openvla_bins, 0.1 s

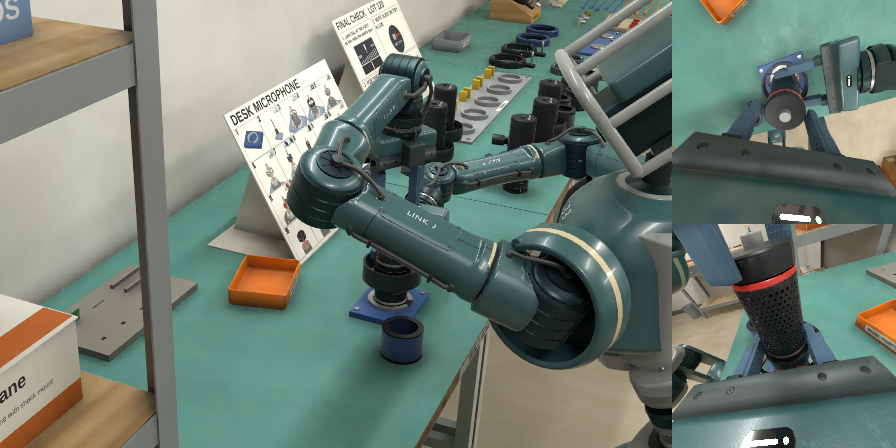R 95 52 1521, -41 60 -69, -91 -21 36, 53. L 96 -33 1477, -3 90 43, 83 -22 52, 61. Base. Camera 795, 3 -90 -43

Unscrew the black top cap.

128 128 128 128 128 128 101 128 128 128 127 166 146 142 128 128 128
